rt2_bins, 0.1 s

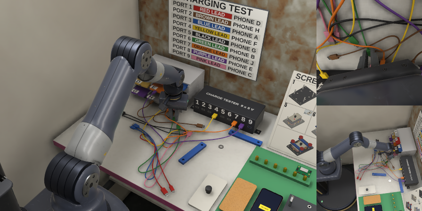R 647 52 16, 12 4 -99, -34 94 0, 11. Base. Camera -325 -537 980, 65 44 -62, 55 -83 -2

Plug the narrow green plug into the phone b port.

0 128 130 143 128 128 128 255 128 128 128
